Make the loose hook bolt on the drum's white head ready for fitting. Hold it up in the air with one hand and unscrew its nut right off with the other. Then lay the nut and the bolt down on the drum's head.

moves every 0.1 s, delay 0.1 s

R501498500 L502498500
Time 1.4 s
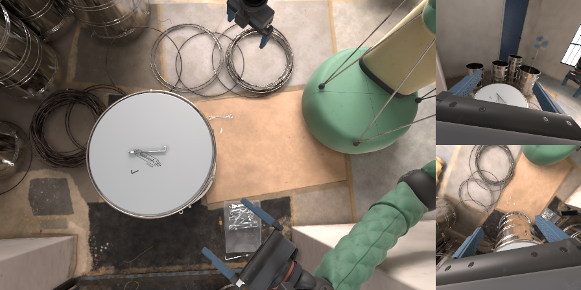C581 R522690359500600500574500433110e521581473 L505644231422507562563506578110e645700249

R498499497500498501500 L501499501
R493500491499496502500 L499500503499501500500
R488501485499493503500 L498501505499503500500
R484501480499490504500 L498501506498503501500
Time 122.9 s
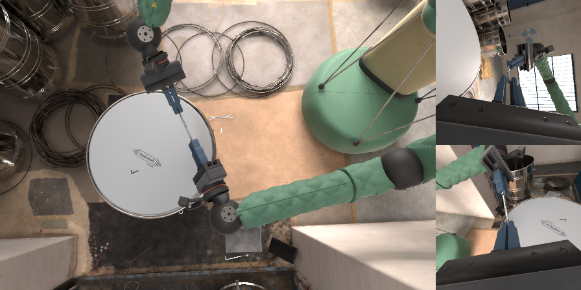C581 R475696301536553423409500458002e507624452 L485693280458517589526408530009e631696263

L501498500
hold
R500499502 L502498497
R499499504 L504500494499500501500
R497500506 L503501494497500503500
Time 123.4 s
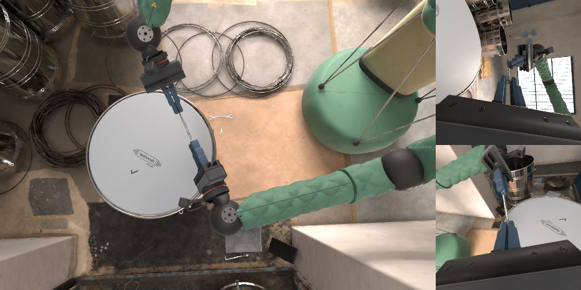C581 R475697302536553423409500458002e507624452 L486694279458517589527409530009e631696262

R494502507 L501502497494501505500
R491505507 L500503499492501507500
R489507507501500501500 L499505500490501509500
R487510505503500501500 L499508501488501510500
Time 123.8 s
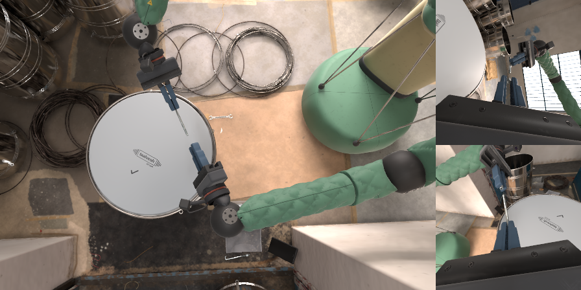C581 R471699305536553423409500458002e508624452 L485695278457522588534414538009e631696261

R485512504503500501500 L498508501486502511500
R486515503503500502500 L498509501485502511500
R486516502503500502500 L498508502486503511500
R487516501503501502500 L498510502486504511500
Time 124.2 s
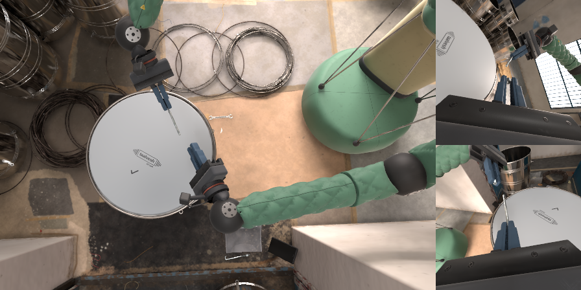C581 R464706307535557426410500457002e506627448 L484701279455533583550432554009e632695259

R488516501503501502500 L497511502486504510500
R489518500503500502500 L497512503485504510500e495493495
R490518499503500501500e494512481 L498512503485504510500e495493495
R491518499502500501500e495512481 L498514502485505510500
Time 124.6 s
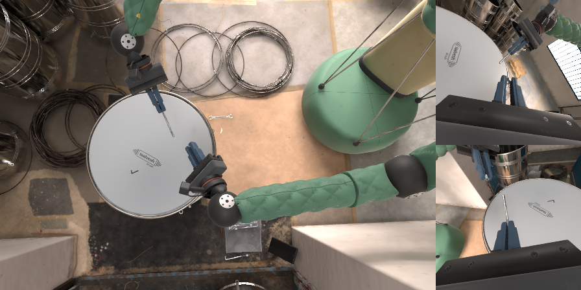C581 R459713307534561428409500458002e505630445 L482706280455543578561451562009e632694258

R492519499502500501500 L498514503485506509500
R494520500502500501500 L497515503486506509500
R495519500 L497516504486506509500
R495520500501500501500 L497520504486507508500
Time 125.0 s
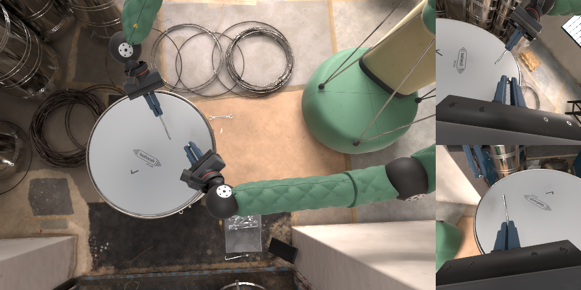C581 R456723306533563430409500458002e504633440 L481713281455553572572474564009e631693256

R496520500 L497524504486507507500
R498519499501500501500 L497527504487507507500
R499516499 L497528503489506505500
R499513500 L498528502492504503500
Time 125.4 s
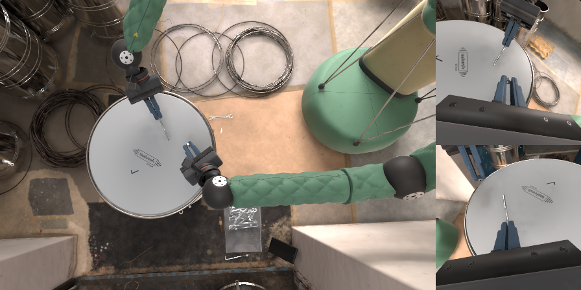C581 R454733306533564431410500457002e504639435 L478726282456563564581496559009e629692258

R500511500 L500526502496502502500
R501508500 L501522502
R501505500 L501516501
R501503501 L501509501
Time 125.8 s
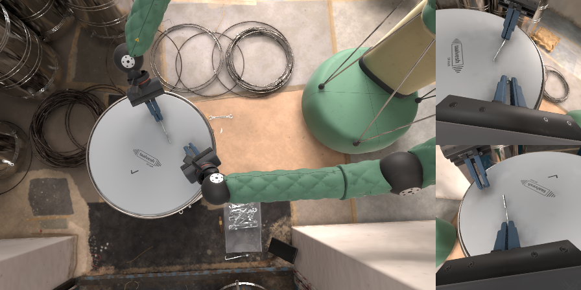C581 R453737306533564431410500457002e504642433 L478737283456564563582500557009e628693261

R501501500 L501504500
L500500500
Le492493500
hold
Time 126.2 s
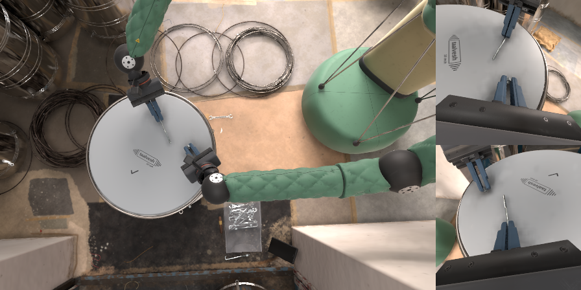C581 R453738306532564431409500458002e504642433 L478738283456564563582500557009e628692261

hold
hold
hold
R501499500500500500524 L502499500500500500521
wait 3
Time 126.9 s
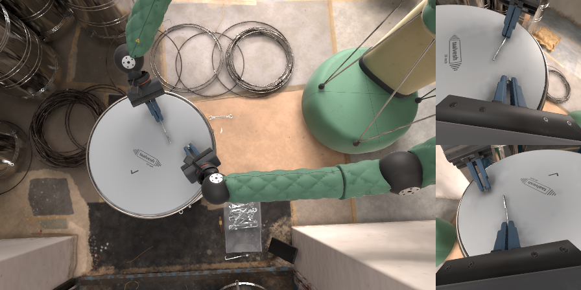C581 R453738306533564431409500457021e504642433 L478738283456564563582500557024e628693260

hold
R501499500 L501499501
R501497500 L501497501
R501493501 L501493501
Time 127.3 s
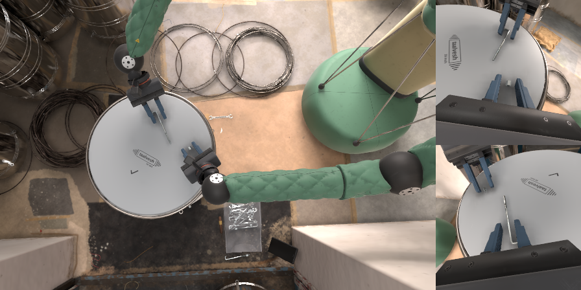C581 R453738306533564430409500457026e504642433 L478738283456564563582500557030e628692260

R500485501e498495497 L502485499
R499476503 L503476497
R498468507 L506469494
R497463512 L509463490
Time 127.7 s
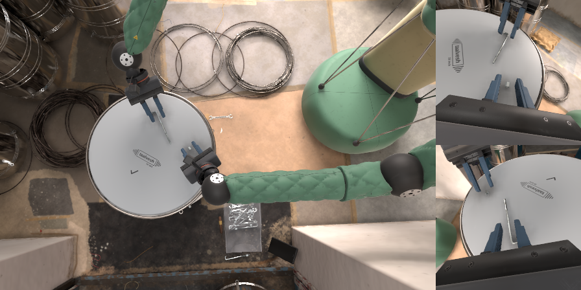C581 R453731307533564431409500458026e504637437 L478731282456564563582500558030e630692257

R495462515 L510461487
R494466515 L510465487
R495473512500500500500 L509474488
R496480509 L507481491
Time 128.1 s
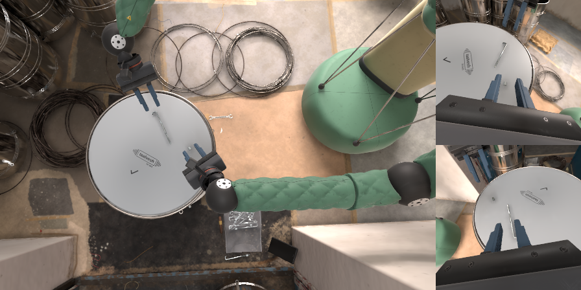C581 R450717313532564431409500458026e505630444 L482717277456564563582500558030e633692251

R498487506 L504487495
L503494498
hold
hold
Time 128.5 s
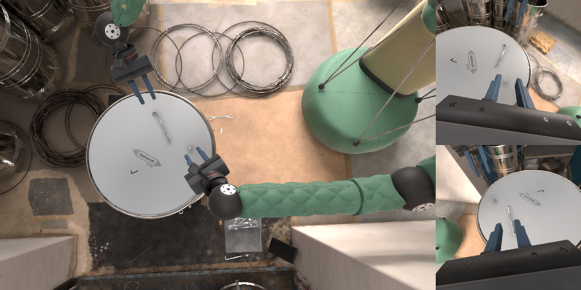C581 R449713315532564431409500458026e505628445 L484713275456564563582500557030e634691250

L501498500
hold
hold
hold
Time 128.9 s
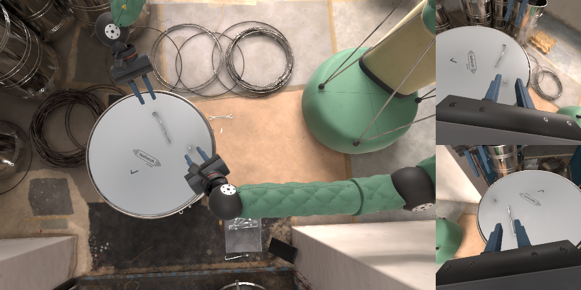C581 R449713315532564431409500458026e505628445 L484713275456564563582500557030e634691250

hold
hold
hold
hold
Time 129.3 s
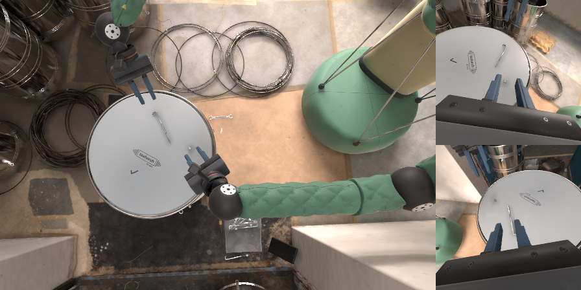C581 R449713315532564431409500458026e505628445 L484713275456564563582500557030e634691250

done
